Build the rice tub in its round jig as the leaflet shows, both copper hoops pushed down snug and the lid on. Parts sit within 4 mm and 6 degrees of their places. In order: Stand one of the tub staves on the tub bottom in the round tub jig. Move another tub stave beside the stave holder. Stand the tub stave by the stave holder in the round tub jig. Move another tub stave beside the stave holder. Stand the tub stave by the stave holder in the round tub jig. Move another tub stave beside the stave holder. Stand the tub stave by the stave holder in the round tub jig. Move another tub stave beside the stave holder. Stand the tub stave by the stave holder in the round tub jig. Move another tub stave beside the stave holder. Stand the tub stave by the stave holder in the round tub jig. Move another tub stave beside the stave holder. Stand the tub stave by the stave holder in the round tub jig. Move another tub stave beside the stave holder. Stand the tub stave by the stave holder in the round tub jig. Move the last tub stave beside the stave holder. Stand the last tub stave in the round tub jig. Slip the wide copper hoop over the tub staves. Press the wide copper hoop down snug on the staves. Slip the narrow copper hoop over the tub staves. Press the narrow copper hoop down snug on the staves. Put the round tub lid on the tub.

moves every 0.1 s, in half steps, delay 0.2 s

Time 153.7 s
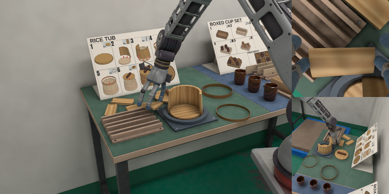C526 R499623490468595493543521588105t518440647i518561647m482559647r482447646e559499439

R482478453510438497500
R480482450511424499500
R481486449511418499500
R481490449511418499500
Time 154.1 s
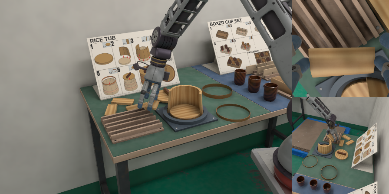C526 R496619482473596489514515598105t518440647i518561647m482559647r482447646e558497434

R481492449509418500500
R480496447507416501500
R479498448505416502500
R479502448504416503500
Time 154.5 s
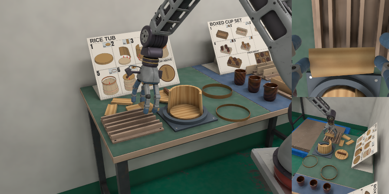C526 R492617471482597483454507589105t518440647i518561647m482559647r482447646e554496430

R480502447504416503500
R480506447504416503500
R480508447501418502500
R480512447498418501500
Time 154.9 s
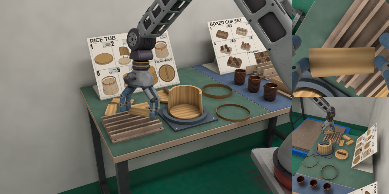C526 R488617459493598479410503544105t518440647i518561647m482559647r482447646e549497425

R481514449496416502500
R481518449496416502500
R480520450496418502500
R481524451494418501500
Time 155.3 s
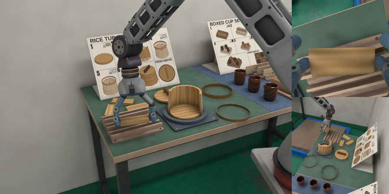C526 R484619448506598479402502482105t518440647i518561647m482559647r482447646e542499421

R482528453493418499500
R485534456493424499500
R485536460493434499500
R488538470496454500500
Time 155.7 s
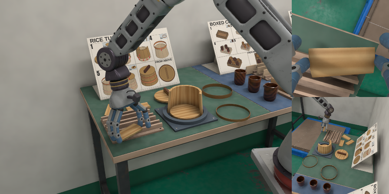C526 R480624437518597482431499428105t518440647i518561647m482559647r482447646e534503416

R493536479497474499500
R498526492498490501500
R499516498
R500508500500500500500
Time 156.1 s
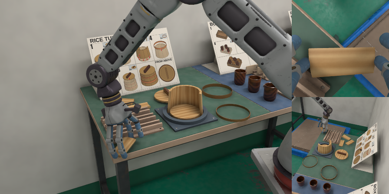C526 R478632430524596486461497408105t518440647i518561647m482559647r482447646e527508413

hold
hold
Rt500498500i500501500m500507500r500492500
Rr500490500
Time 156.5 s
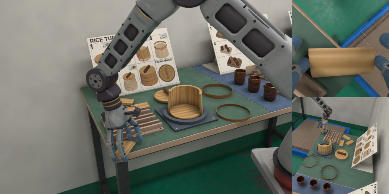C526 R478634430524596487462497408105t518440647i518561647m482559647r482447646e526509413

Rm500508499r500489499
Ri500501500m500505499r500489498
Rm500501500r500499500
Rr500504501
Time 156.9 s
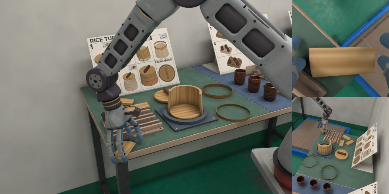C526 R478634430524596487462497408108t518438647i518562647m482566647r482437646e526509413

Rr500507501
Rm500499500r500505501
Rr500505501
Rr500505501
Rr500506502
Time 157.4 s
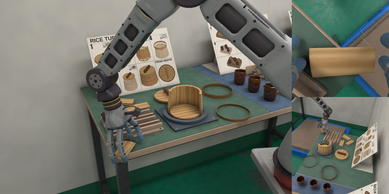C526 R478634430524596487462497408109t518437647i518562647m482566647r482440646e526509413

hold
R502498499t500498500i500502500m500499500r500493500
R501490497t500497500i500503500r500491499
R498480496500500500500
R496470488508498498500m500500499r500497499
R494466476520498496500
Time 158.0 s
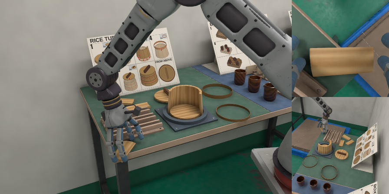C526 R478633430524596487462497408113t518435647i518564647m482565647r482436647e527509413

R490474465541496492500r500501500
R490488460559494487500m500501500
R489500458571494484500
R488508461577492483500
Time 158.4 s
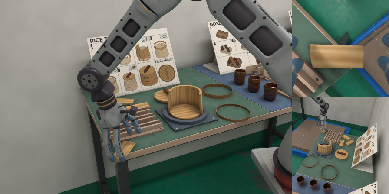C526 R477627425529595508465519408115t518434647i518565647m482565646r482435646e528505404

R486516462582492483500
R488522465582492483500
R492528468582492483500
R494532472582490483500
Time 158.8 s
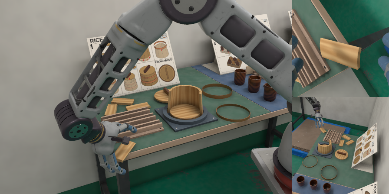C526 R474628418537572559474569433115t518434647i518565647m482565646r482435646e518513385

R493536474577492483500
R495538478571492484500
R499538485555494488500
R499532489538496491500
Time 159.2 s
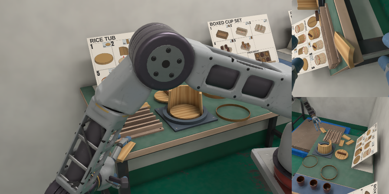C526 R473633413539523589486597481115t518434647i518565647m482565646r482435646e503538368

R500518496520498494500
hold
hold
hold
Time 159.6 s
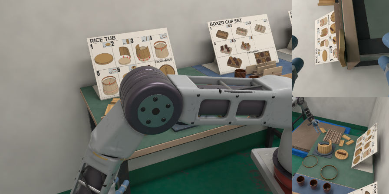C526 R472638411537500593492600504115t518434647i518565647m482565646r482435646e498558363

R505502509501502502500t500504500i500496500m500496500r500504500
R509504516503502505500t500507500i500493500m500493500r500508500
R512504523501502506500t500510500i500490500m500490500r500511500
R514504526501500506500t500509500i500489500m500489500r500511500
R512502523t500507500i500488500m500488500r500511500
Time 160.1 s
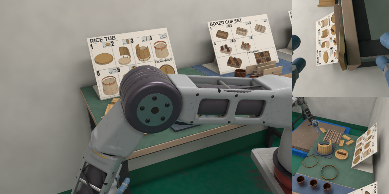C526 R474639413538499593489599505105t518440647i518561647m482561646r482440646e497558364

R509500516501500502500t500505500i500488500m500488500r500512500
Rt500505500i500488500m500488500r500512500
Rt500506500i500489500m500489500r500506500
R498500501t500508500i500495500m500495500r500505500
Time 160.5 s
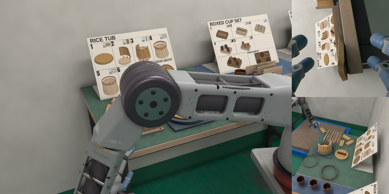C526 R476639417538500593487599506082t518448647i518547646m482547646r482453646e497557366

Rt500509500i500496500m500496500r500504500
Rt500509500
Rt500506499i500485498m500485498r500515498
Rt500502500i500501500m500497500r500503500
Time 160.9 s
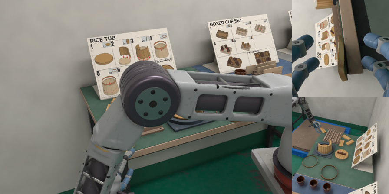C526 R476639418538500593487599506065t518458647i518539646m482539646r482460646e497557367

Ri500503500m500488501r500511501
Rm500489501r500511501
Rm500487500
Rm500486499r500513499
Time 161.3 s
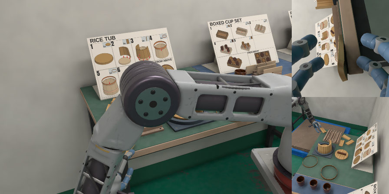C526 R476639418538500593487599506060t518461647i518537646m482530647r482469647e497557367

Rm500486498r500513498
Rm500486497r500513498
Rm500487497r500513498
Rr500511498
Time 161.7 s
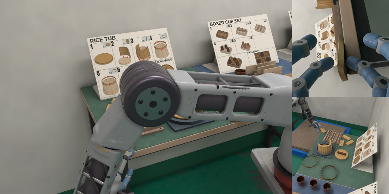C526 R476639418538500593487599506062t518461647i518539646m482513646r482485646e497557367

Rm500486496r500514497
Rm500485494r500514495
Rm500483492
Rm500482491
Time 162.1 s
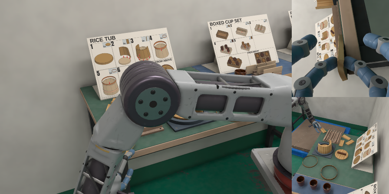C526 R476639418538500593487599506062t518461647i518539646m482510646r482489647e497557367

hold
R502492499
R502482499
R506464503500504504500
R514450509500512509500
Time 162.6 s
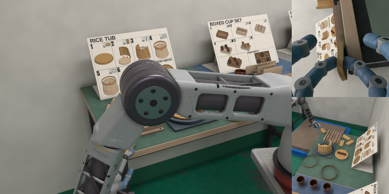C526 R476638418538500593487599506062t518461647i518539646m482509646r482489647e497556367

R523438522499524523500
R531434533499538537500
R540434544501548547500
R544440549500554555500
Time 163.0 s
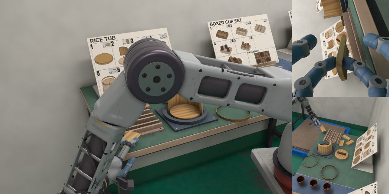C526 R480627421549506587475597507062t518461647i518539646m482508646r482489647e500546370

R549448553499558557500
R553454556499558557500
R556460558500558555500
R559464559498558556500
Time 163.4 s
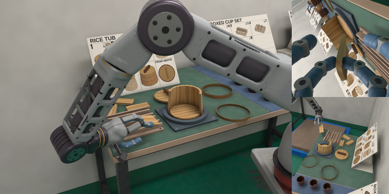C526 R491615431572532562445580524062t518461647i518539646m482508646r482489647e507528386

R560470561499558557500
R563472562499556557500
R563476562499556557500
R565478562499558557500
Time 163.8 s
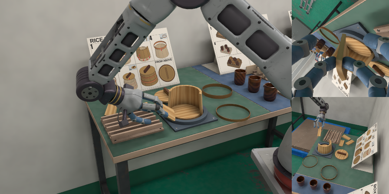C526 R504609443572563529432553551062t518461647i518539646m482508646r482489647e524508403

R567484561499558557500
R567488561501556556500
R569490560500554555500
R569492560499552553500
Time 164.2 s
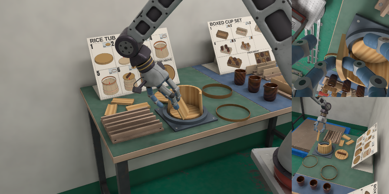C526 R518606456545589503443526578062t518461647i518539646m482508646r482489647e548492414

R564498556500536546500
R557504547498516535500
R542510532499496519500
R528512519499482507500
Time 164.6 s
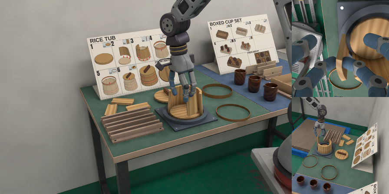C526 R531605468509599493465510593062t518461647i518539646m482508646r482488647e570483416

R514508509501484502500
R505502502500492500500
hold
hold
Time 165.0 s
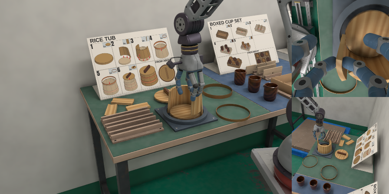C526 R536607472503600493456508590062t518461647i518539646m482508646r482488647e575483418

R501504502496498497500
R501510506493494495500
R503514510490492494500
R505514509490490494500
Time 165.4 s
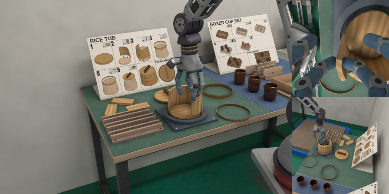C526 R536608472505599491455510589062t518461647i518539646m482508646r482488647e575483419

R506514506493490495500
R504514503496492497500
R503512501499492498500
R503512501500494500500
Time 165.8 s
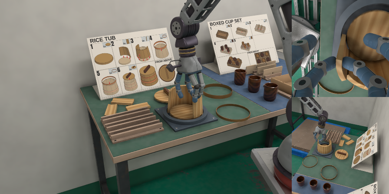C526 R537611473509598485449517584062t518461647i518539646m482508646r482488647e572486424

R503514501500496500500
R503514501
R500512500
R500508500
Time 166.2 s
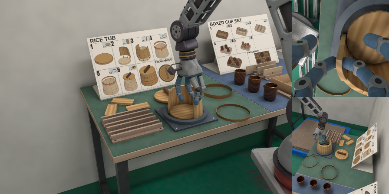C526 R538614473510598485446518582062t518461647i518539646m482508646r482488647e570487426

R500508500
hold
hold
hold
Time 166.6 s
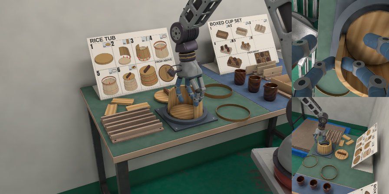C526 R538615473511598486446518582062t518461647i518539646m482507644r482487647e570488427

Rm500509502r500494500
Rm500514502r500492500
Rr500490500
Rm500508502r500494500
Rm500497501r500501500
Rm500493500
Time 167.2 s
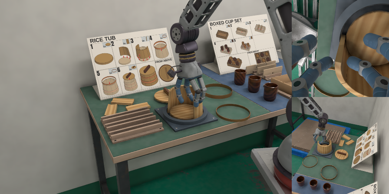C526 R538615473511598486446518582062t518461647i518539646m482518646r482479647e570488427

hold
Rm500495500
hold
hold
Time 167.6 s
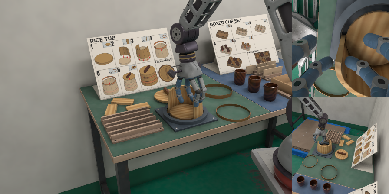C526 R538615473510598486446518582062t518461647i518539646m482513647r482482647e570488427

R498490501t500505500i500495501m500522500r500484500
R494476501t500501500i500499501m500526500r500480500
R479462507500502504500t500497500i500503500m500527499r500479499
R460452515501506506500t500491500i500508500m500519499r500484499
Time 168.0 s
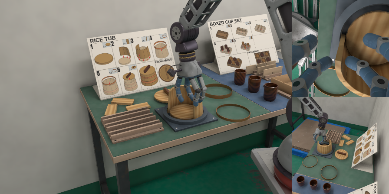C526 R538614473510598486446518582058t518463647i518538647m482520648r482476647e570488427

R434450524501512511500t500489499i500511499m500515499r500487499
R411454532500518516500t500489500i500511500m500513500r500487500
R397464537499522519500t500489500i500512500m500513500r500488500
R389474539500522521500t500489500i500512500m500512500r500488500
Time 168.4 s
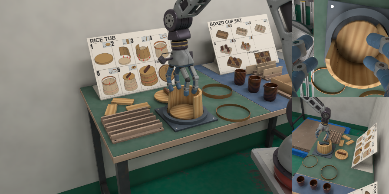C526 R526604477503599486451514586075t518454646i518545647m482545647r482455647e570486424

R385488539501524522500t500490500i500510500m500510500r500490500
R386498541501524522500
R386508541501524522500
R386518541502524524500
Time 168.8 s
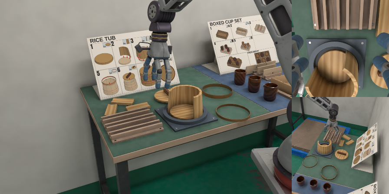C526 R502599486486598486465508593101t518441647i518558647m482559647r482442647e563491429

R388530540503524523500
R391540538503524523500
R396552535502524524500
R403562534501526522500
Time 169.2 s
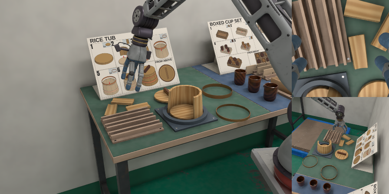C526 R477603495469595491480503598105t518439647i518560647m482560647r482440647e554500436

R411574532502524521500
R422580528502522521500
R443570521502516517500
R462552514501510511500
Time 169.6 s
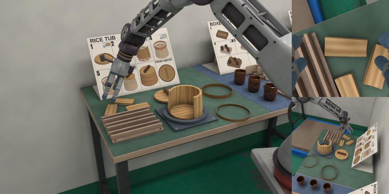C526 R456616502454589498498501600105t518439647i518560647m482560647r482440647e543513443

R481528508501506506500
R495512503
hold
hold
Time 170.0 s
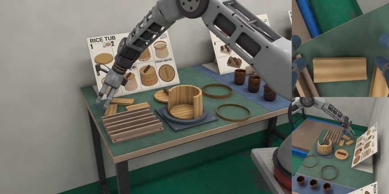C526 R448625504448585502504501600105t518439647i518560647m482560647r482440647e537522447

R502510499501500497500
R501520497
R501528497501500497500
R501530497
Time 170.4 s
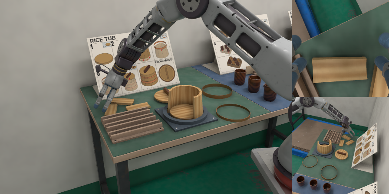C526 R449627504449586502505500600105t518439647i518560647m482560647r482440647e537522447

R501528497
R501520497
R500510500
R500504500
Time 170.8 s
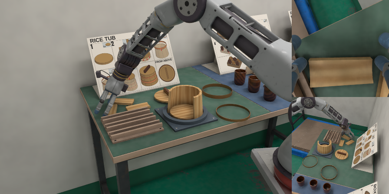C526 R449633504449586502505500600105t518439647i518560647m482560647r482440647e535525448

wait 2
Ri500501500m500491500r500509500
Rm500487501r500512501
Rm500488501
Rm499492501
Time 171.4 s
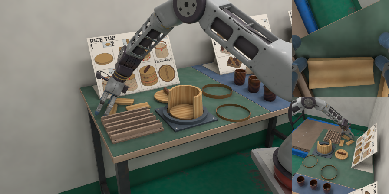C526 R449634504449586503505500600105t518439647i518560647m482560647r482441647e535525448

Rm499492501
Rm499492501
Rm499492501
Rm499492501
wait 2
R500494500
R500488500
R498478501
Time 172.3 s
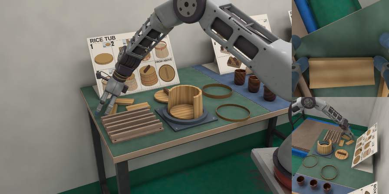C526 R449633504449586503505500600105t518439647i518561647m482557647r482444647e535525448

R498474501
R500476500
R500482500
R500490500
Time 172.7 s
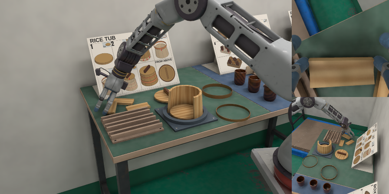C526 R449629504449586502505500600105t518439647i518561647m482557647r482444647e536523447

hold
hold
R504482491502490499500
R511460478502476499500
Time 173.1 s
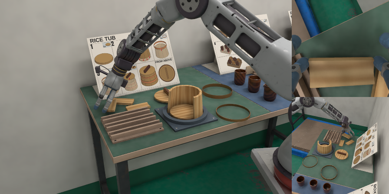C526 R449627504449586502505500600105t518439647i518561647m482557647r482444647e536522446

R517440464502456499500
R520432453502438499500
R523432442502426499500
R527438433501420497500
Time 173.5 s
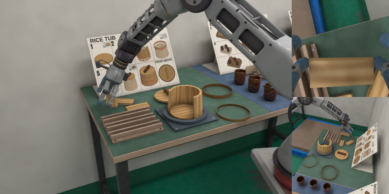C526 R451618498451587492481498598106t518439647i518561647m482557647r482444647e539518445

R531448427501418497500
R532456421502418499500
R533470414502418499500
R534480411501416497500
